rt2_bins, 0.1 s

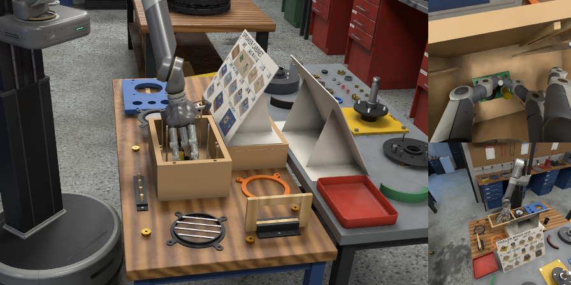R 685 40 859, 26 5 -96, 48 -88 9, 4, tips 0 -13 175, 30 108 170, 0 14 177, -30 99 174. Base. Camera 1523 -1221 1694, -45 76 -47, 85 53 5

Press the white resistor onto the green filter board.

0 128 128 126 128 128 128 255 128 128 128 128 128 128 128 128 128 128 128 128 128 128 128
